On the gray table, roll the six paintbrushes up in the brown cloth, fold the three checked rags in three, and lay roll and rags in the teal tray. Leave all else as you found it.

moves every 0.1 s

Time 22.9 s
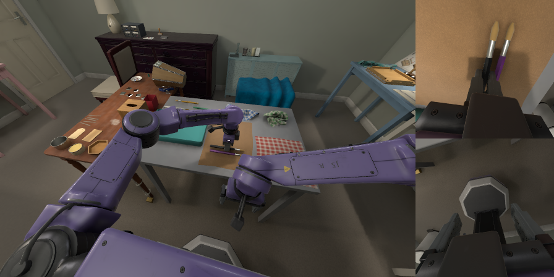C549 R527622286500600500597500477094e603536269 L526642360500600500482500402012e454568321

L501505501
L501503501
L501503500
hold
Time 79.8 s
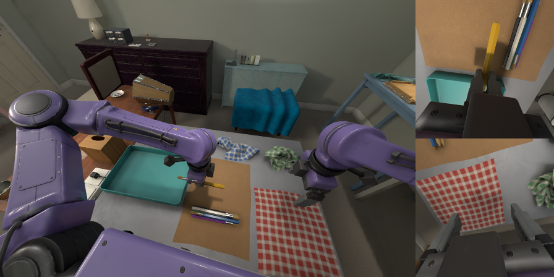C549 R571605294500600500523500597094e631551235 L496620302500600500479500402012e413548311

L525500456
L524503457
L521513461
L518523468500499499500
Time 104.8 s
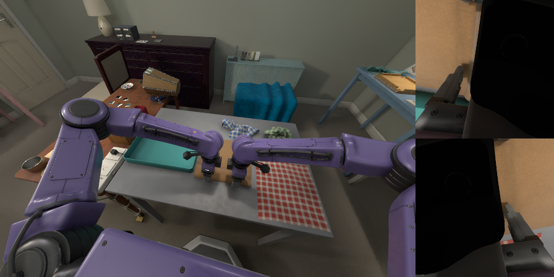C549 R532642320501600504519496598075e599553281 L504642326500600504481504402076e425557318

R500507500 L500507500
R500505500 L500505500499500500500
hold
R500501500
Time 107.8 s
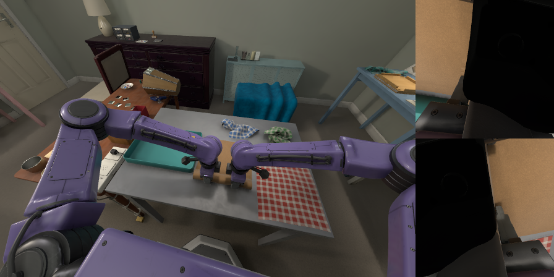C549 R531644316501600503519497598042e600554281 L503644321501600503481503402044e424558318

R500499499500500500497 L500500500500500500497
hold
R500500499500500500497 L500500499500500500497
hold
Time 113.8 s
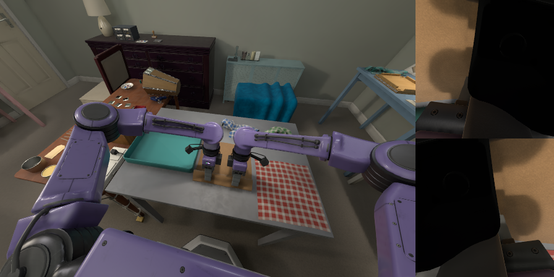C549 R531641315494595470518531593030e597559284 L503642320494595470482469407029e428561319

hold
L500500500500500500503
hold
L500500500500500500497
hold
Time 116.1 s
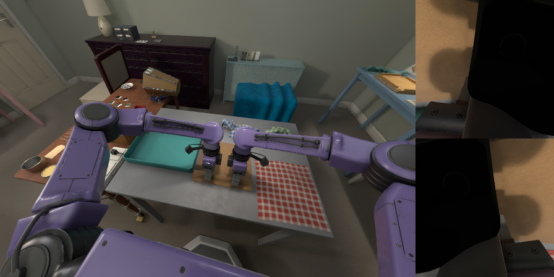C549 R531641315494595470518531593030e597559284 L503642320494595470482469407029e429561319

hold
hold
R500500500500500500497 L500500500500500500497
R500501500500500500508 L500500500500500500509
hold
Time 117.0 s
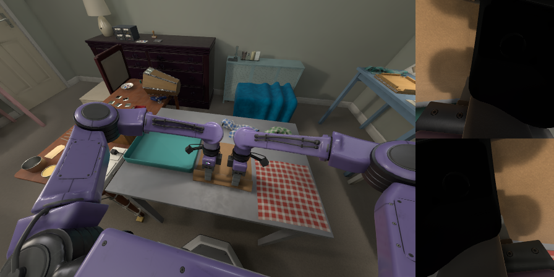C549 R531642315494595470518531593026e597559284 L503642320494595470482469407025e429561319

hold
R500501500500500500497
R500501500500500500509
hold
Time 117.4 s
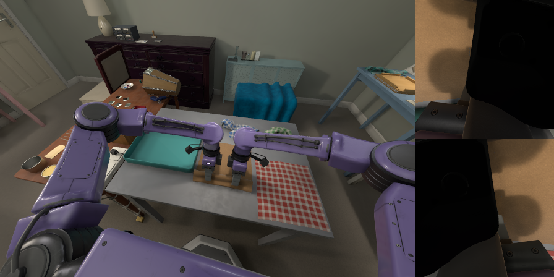C549 R531642314494595470518531593025e597559284 L503642320494595470482469407025e429561319

R500500500
R500500500500500500497 L500500500500500500497
R500500500500500500508 L500501500500500500508
hold
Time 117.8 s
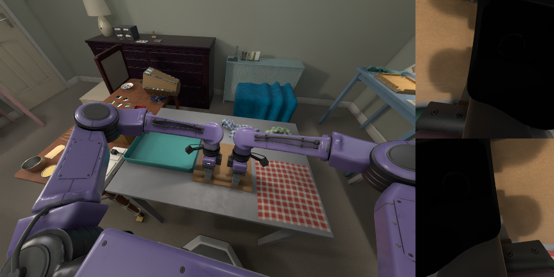C549 R531642314494595469518531593024e597559284 L503642320494595470481469407024e429561319

hold
hold
R500501500
hold
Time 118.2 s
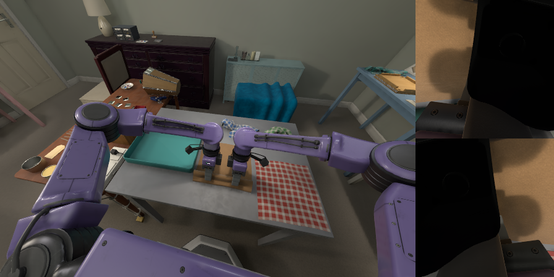C549 R531642315494595470518531593024e597559284 L503642320494595470482469407024e429561320

hold
L499502500
hold
hold
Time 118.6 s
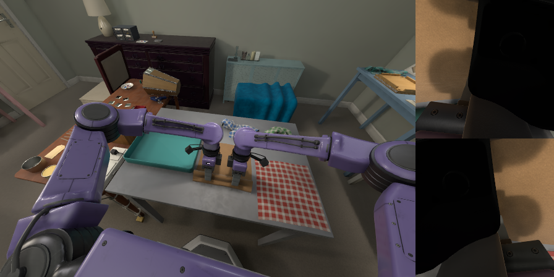C549 R531642315494595470518531593024e597559284 L502642320494595470482469407024e428561320

L500501499
hold
hold
hold
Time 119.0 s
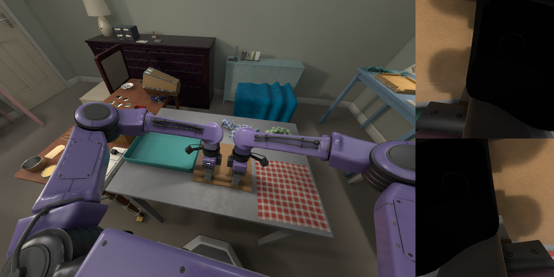C549 R531642315494595469518531593024e597559284 L503642320494595470482469407024e429561320

R500501500498500500500 L500501500498500500500
R500500501496500501500 L500501501496500501500
R500500501493500501500 L500500502493500502500
R501499502491501502500 L500500502491500502500
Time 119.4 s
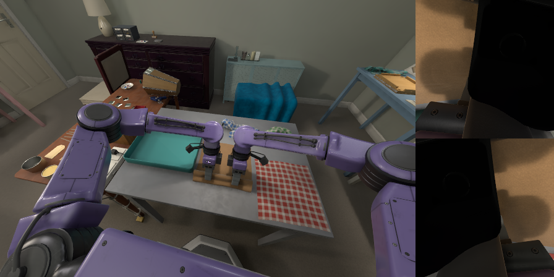C549 R531642315493593464517536592024e596560285 L503642321493593465482464408024e430562320

R501498503488501502500 L501499503488500503500
R501497504486500503500 L501498503486500503500
R501497504485500503500 L501498504485500503500
R501498504484500503500 L501498504484500503500
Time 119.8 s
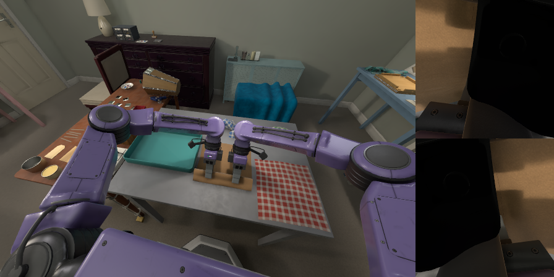C549 R531641316490586449516552584024e592563287 L503641322490586450483449416024e434564321

R501498504484500503500 L501498504484500503500
R501498505484500503500 L501498504484500504500e519515502
R501498505484500503500 L501498505484500504500e520515501
R501498505484500502500 L501498505484500503500
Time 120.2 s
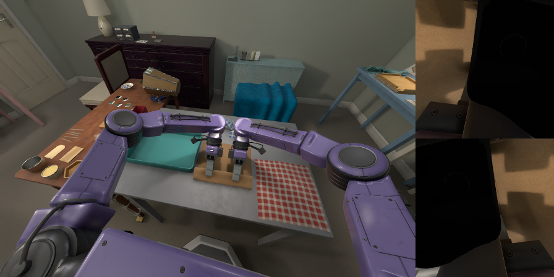C549 R532640318487573433514568572024e585568290 L503641323487574434486432428024e441569322

R501498504484500502500 L501498505484500503500
R501499504484500503500 L501498504485500503500
R501499504486500503508 L501499504486500504500
R501499504488500502500 L501499504488500503500
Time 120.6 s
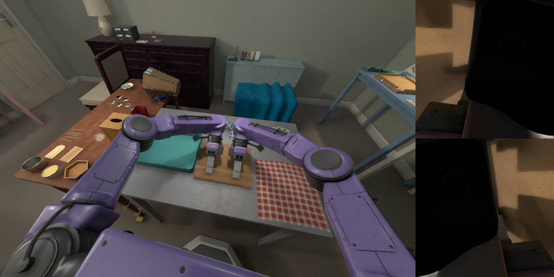C549 R532640319485559421511580558024e575575292 L503640325484560421489420442024e450574321

R501499503491500501500 L501499503491500502500
R500499502493500501500 L500499502494500501500
hold
R500500500
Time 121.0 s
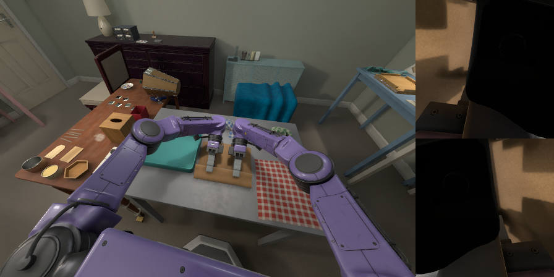C549 R532640320484553417510585552024e569579293 L504640326484554417489416447024e455576321

hold
hold
R500500500500500500508 L500499500500500500508
hold
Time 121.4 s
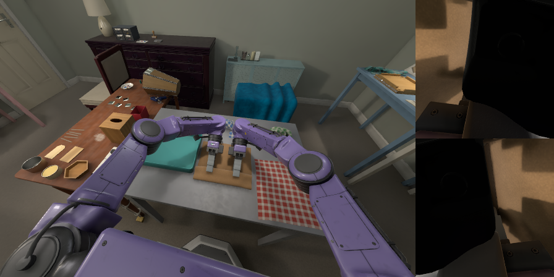C549 R532640320484553417510585552020e569580293 L504640326483554417489416447022e455576321

L500500500500500500497
R500500500500500500497
hold
hold
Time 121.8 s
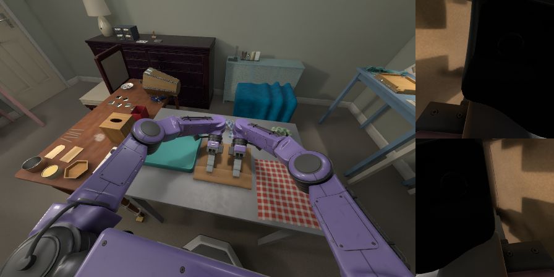C549 R532640320484553417510585552017e568580293 L504640326483554417489416447019e455576321

hold
hold
hold
R500499500502501500508 L501499500502500500506
R501499501505501499511 L501499501504500500509
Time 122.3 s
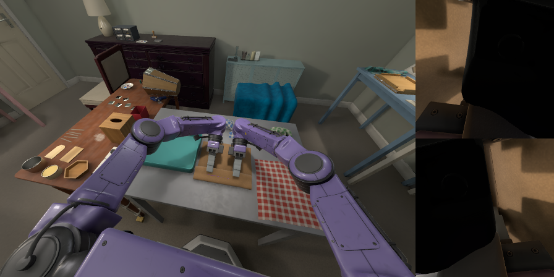C549 R532640320484554417511584553028e569579293 L504640326483554418489416447027e455576321

R501499502508500499500 L501499503507500499500
R501500504511500498504e519489498 L501499504510499498505
R501500506514500497500e521485497 L502499506514499497500
R502501509517501497505e525482495 L502501508517500496505
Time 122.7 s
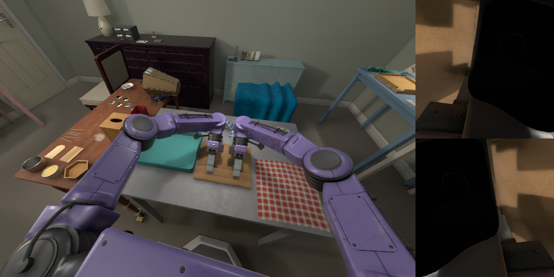C549 R532639322485565425513576564036e575575293 L504639327485565425488424436037e451573321

R503501510519500497500e522480496 L503501509518500496500
R503502511520500496508e522481494 L503501511519500496507
R503501512520500496500 L503501511519500496500
R503503513519500496508 L503502513519500496508
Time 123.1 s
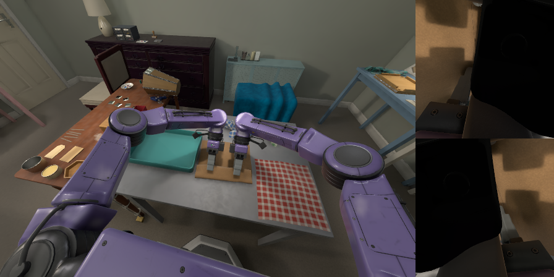C549 R533639325488581443516558580052e583568291 L505639331489581442485441421052e445568322

R503502513518500497500 L503501512518500496500
R503502512517500497508 L503501512517500497507e486492499
R503497511517500497500 L503497512516500497500
R503494511516500497503 L503494511515500497504
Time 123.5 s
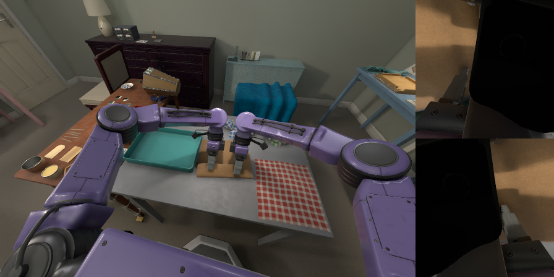C549 R534640329491591459518542589060e588563289 L506640334491590458483457411059e440564321

R502487509513500497500 L501487509513500497500
R502483505511500498500 L501482505512500497500
R502481500510500498500 L498481501511500498500
R503482496511500498500 L496482497510500498500
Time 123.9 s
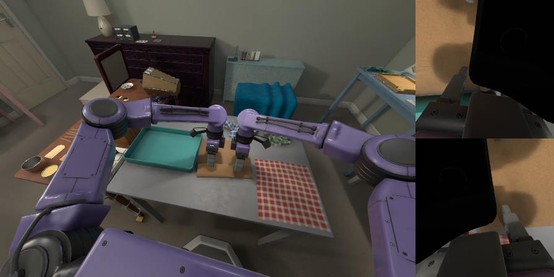C549 R535634331495597475519526595063e591556286 L506634337495597474482474405063e435558320

R503484492511500498500e517483487 L494484494511500498500
R503486489511500498500e518485486 L492486491511500498500
R503487488511500498500 L491487490511500498500
R503487488511500498500 L491488490511500498500
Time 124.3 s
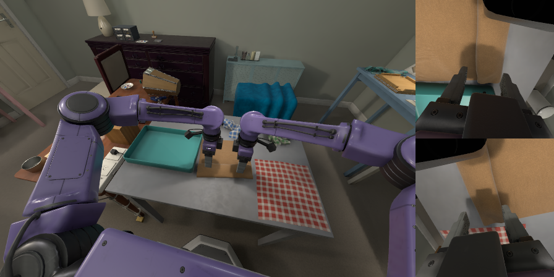C549 R536629327497599488519512597063e597550281 L503629334497599488481487403063e428553317

R503488489510500498500 L492489491510500498500e482492493
R503490490508500498500 L493490492508500498500
R502492492506500498500 L495492494506500498500
R502494495505500499500 L496494496505500499500
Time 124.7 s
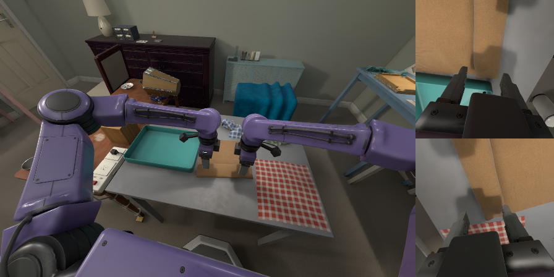C549 R537626324499600498519502598063e601545277 L501625331500600498481498402063e422550315

R501497497503500499500
L499499499
hold
hold
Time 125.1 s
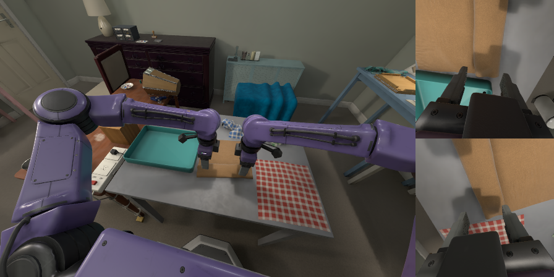C549 R537625324500600500519500598063e602544276 L501625331500600500481500402063e421549314

R500503501500499500504 L501503500500499500504
R499506501500498500508 L502506499500498500508
R498511503500497500500 L504511498500497500500
R497515504500496500506 L505515498500496500506
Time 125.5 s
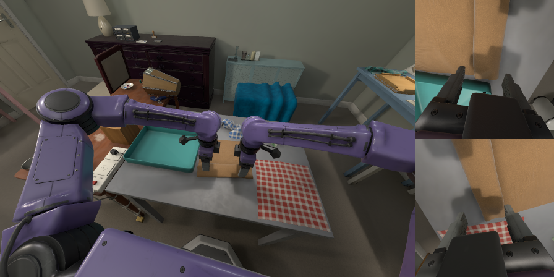C549 R537628324500600500517500599077e601545277 L502627331500600499484499401077e422549315

R496519506499494500500 L507520498500495500500
R495522506500493500504e494517511 L508522497500494500504
R495522506500493500500 L508521497501494500500
R495520505500495500500 L507519497501494500500
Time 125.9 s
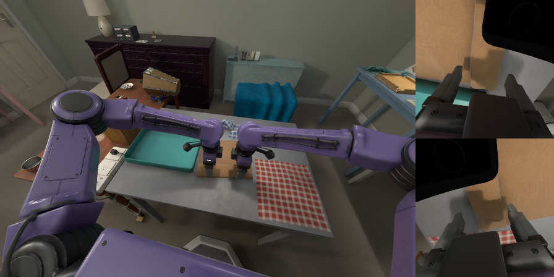C549 R535635326500600500509500600081e599550280 L504635329500600500490500400081e426551316

R497515504500496500500 L505515498500495499500
R498511503500497500500 L503512499500497499500e504508503
R499511502 L502511499e502509503
R499513501500499500503 L501513499
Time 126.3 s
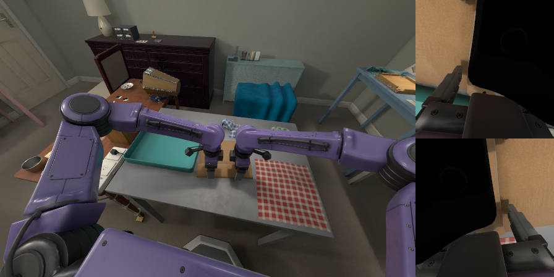C549 R535640327500600499506501600081e598553282 L505640329500600500494500400081e428554318

R499513500 L501513500
R500512500 L500512500
R500509500 L500509500
R500506500 L500506500
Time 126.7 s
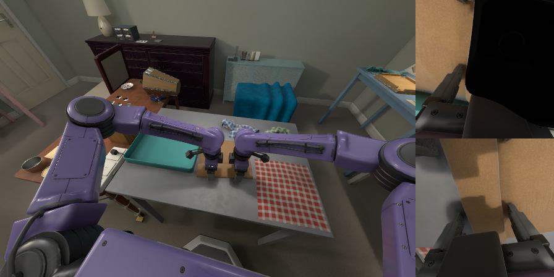C549 R534644327500600499506501600084e597555283 L505644329500600500494500400081e429556318

hold
hold
hold
R500500499500500500497
L500500499500500500497
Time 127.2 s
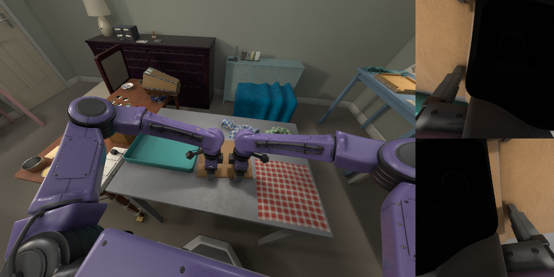C549 R534644327500600499506501600081e597556283 L506644329500600500494500400081e429556319

R500500498500500500497 L499500498
R500500498 L499500498500500500497
R500500497500501500497 L499500497
R500500496 L500500497500500500497
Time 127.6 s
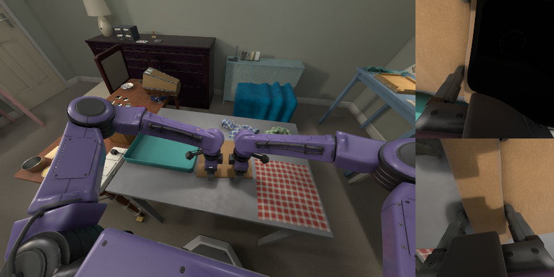C549 R534644327500600499506501600075e597555283 L505644329500600500494500400076e429556318

R500500496500501500497 L500500497
R500500496 L500500496500501501497
R500500496500501500497e503503499 L500499496
R499500496e503503499 L500499496500501500497
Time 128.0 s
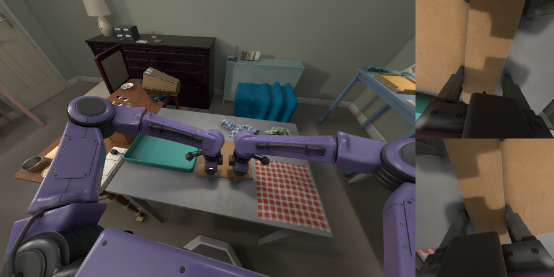C549 R534644325500600500507500600069e598555282 L505644327500600500493500400070e429556318

R499500496501500500497e502501499 L500500497
R499500496501500500500 L499500497500500500497
R500500496500501500497 L499500497
R500500496 L499500496500501500497
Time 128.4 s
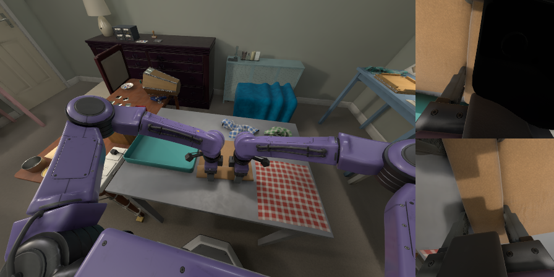C549 R534644324500600500507500600063e599555282 L505644326500600500493500400064e429556318

R500499496500501500497 L500500496
R499499496 L500500496500501500497
R499500496500500500497
R499500495 L500500497500500500497
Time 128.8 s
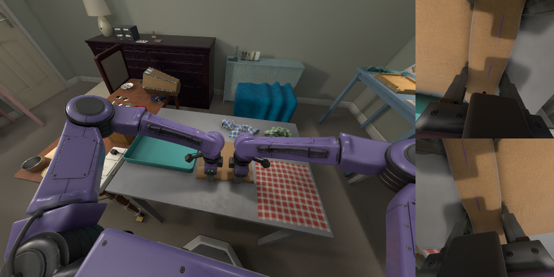C549 R534644323500600500508500600058e599555282 L505644325500600500492500400058e429555318

R500500496500501500497 L500500497
R500500497 L500500497500501500497
R500500498500501500497
R500500498 L499500498500501500497
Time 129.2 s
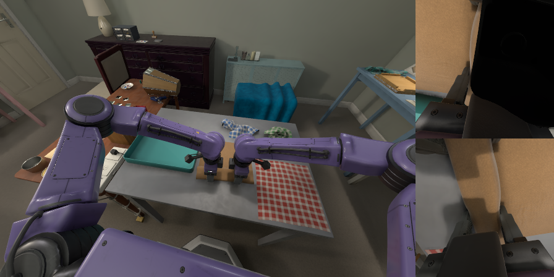C549 R534644322500600500509500600052e599554282 L505644324500600500491500400053e428555318

R500500499500500500497
hold
R500500500500500500497 L500501500500500500497
hold
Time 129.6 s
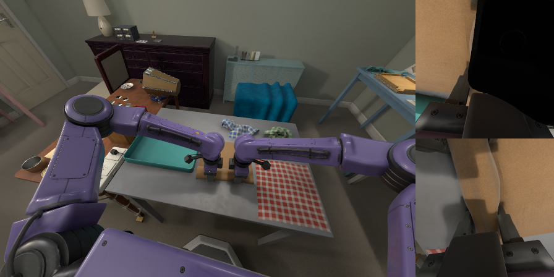C549 R534644321500600500509500600046e599554281 L505644324500600500491500400047e428555318

R500500500500500500497 L500500500500500500497
hold
R500500500500500500497 L500500500500500500497
hold
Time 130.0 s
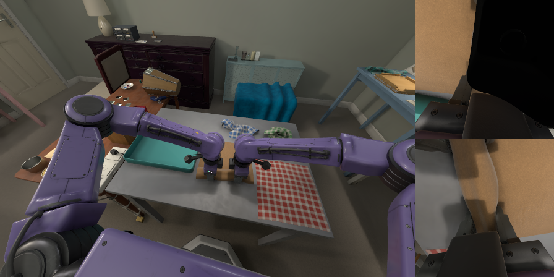C549 R534644321500600500509500600040e599554281 L505644324500600500491500400041e428555318

R500500500500500500497 L500500500500500500497
hold
R500500500500500500497 L500500500500500500497
hold
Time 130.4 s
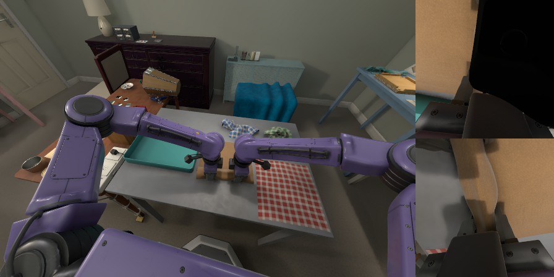C549 R534644321500600500509500600035e599554281 L505644324500600500491500400036e428555318

R500500500500500500497 L500500499500500500497
hold
hold
hold
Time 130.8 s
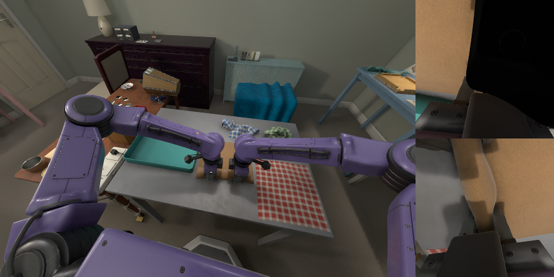C549 R534644321500600500509500600032e599554281 L505644324500600500491500400033e428555318

hold
hold
hold
hold
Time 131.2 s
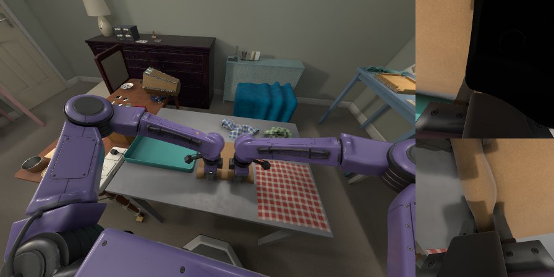C549 R534644321500600500509500600032e599554281 L505644324500600500491500400033e428555318

hold
hold
hold
hold
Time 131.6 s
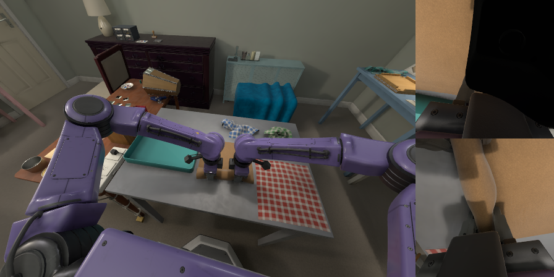C549 R534644321500600500509500600032e599554281 L505644324500600500491500400033e428555318

hold
hold
hold
R500500499500500500497 L500500500500500500497
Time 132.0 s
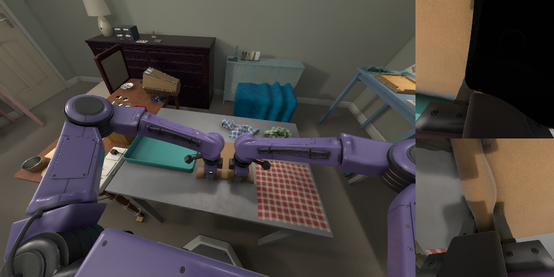C549 R534644321500600500509500600032e599554281 L505644324500600500491500400033e428555318

hold
R500500500
L500500500500500500497
hold
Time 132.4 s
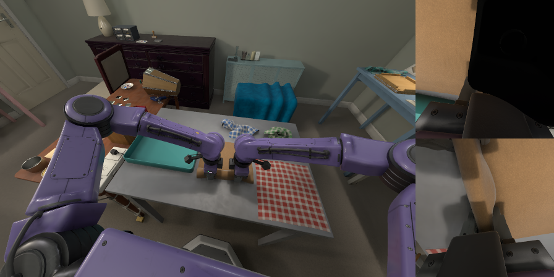C549 R534644321500600500509500600030e599554281 L505644324500600500491500400029e428555318

R500500500500500500497 L500500500500500500497
hold
hold
hold
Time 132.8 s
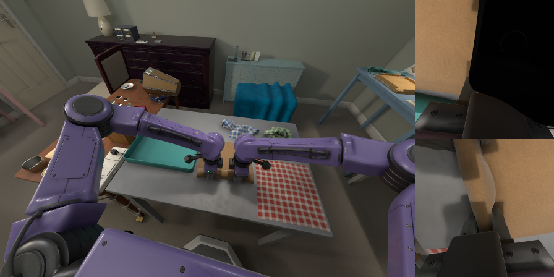C549 R534644321500600500509500600029e599554282 L505644324500600501491501400028e428555318

hold
hold
hold
hold
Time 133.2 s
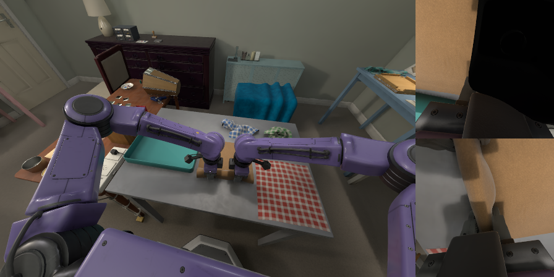C549 R534644321500600500509500600029e599554282 L505644324500600501491501400028e428555318

R500501500498501500500 L500501500497500501500
R500500500496501500500 L500501500495500501500e500508502
R500500500493501500500 L500501500493501501500
R500499500491501501500 L500500500491501501500
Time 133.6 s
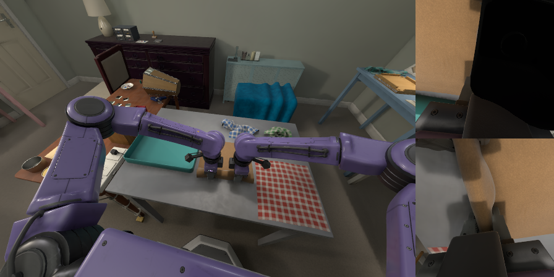C549 R534644321500600496510504599029e598554282 L505644324499600496491496400028e428557319

R500499499488501501500 L501500500487501501500
R500498499486502502500 L501499500485501501500
R500497499484502502497 L501498500483502501500
R499497498483502502500e491512507 L501498500483502502500
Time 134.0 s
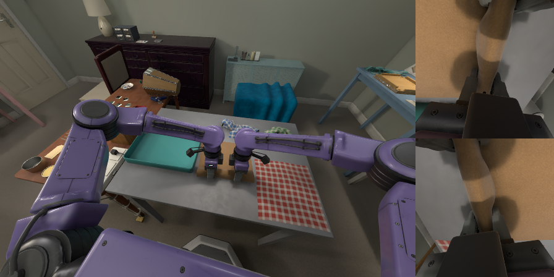C549 R534643321498598480511520597028e596557284 L505643324498598480490480403028e429559319

R500497498483502502500 L501497499483502502500
R500497498484502502500 L501497499484501502497
R500497498484502502497 L501497500484501502500
R500497498484501502500 L501497500484502502497
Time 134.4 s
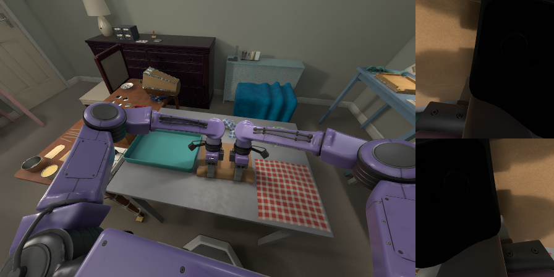C549 R534642320495592461512539591025e592560286 L505642324495592461488460409026e433562320

R500497498484501502500 L501497500483502502500
R500497499484502503500 L501497500483501503500
R500497499483502503500 L501497500483501503500
R500497498483502503500 L501497500484501503500
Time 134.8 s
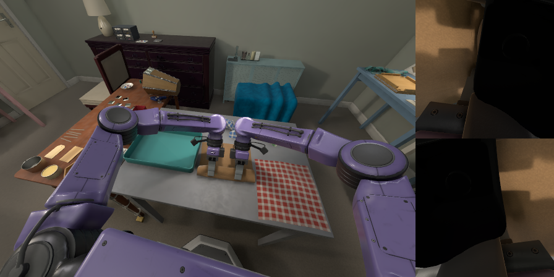C549 R534641320491582444512557581025e587564289 L505641324491581443488442419025e440566321

R500497498484502502500 L501497500484502503500
R500497498484502502500 L501497500484502503500
R500498498484502502500 L501497501484502503500
R500498499484502503500 L501498501484501503500
